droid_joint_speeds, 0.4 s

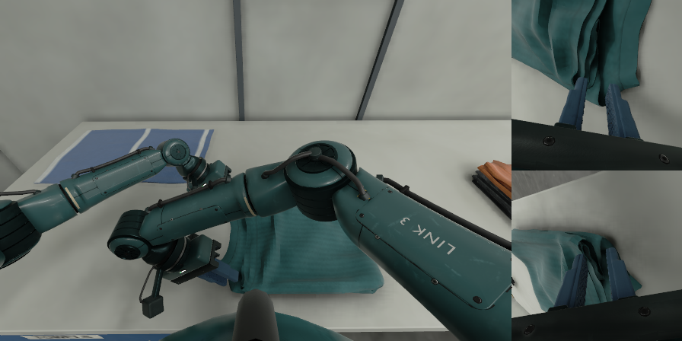R joints 82 -24 -113 71 94 -108 96, 310 59 860, -1 -64 -77, -1 77 -64, 23. L joints 61 33 -72 79 98 -62 33, 519 58 861, -1 -63 -78, 2 78 -63, 23. Torso joints 399. Base. Head 0 42. Camera 113 0 1334, 74 0 -67, 0 -100 0

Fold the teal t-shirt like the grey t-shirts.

[0.19, 0.24, 0.45, 0.40, -0.03, 0.18, 0.12, 0.52, 0.44, 0.05, -0.18, 0.21, -0.27, -0.45, 0.50, 0.52, -0.002, 0.000, 0.000, 0.000, 0.00, 0.00]
